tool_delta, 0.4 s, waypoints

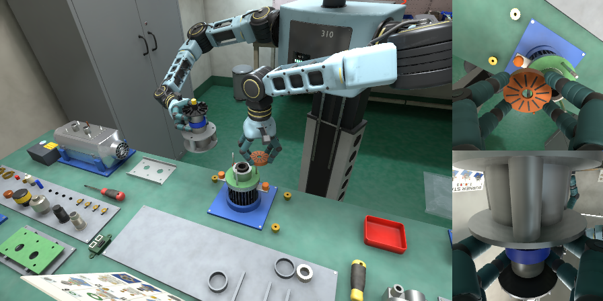R -123 408 687, 58 0 -81, 81 0 58, 41, tips 19 -29 130, 19 29 131, -19 25 130, -19 -25 130. L 59 474 575, 0 100 0, -100 0 -9, 36, tips 20 25 130, 19 -27 131, -19 -26 130, -19 26 131. Base. Camera 693, -5 61 79, 100 8 0

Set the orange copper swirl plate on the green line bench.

R499501501500500500485t500525492i500461482m500466484r500533485 L545428559501500500485t499481494i501531487m501530488r501470488 B500500500
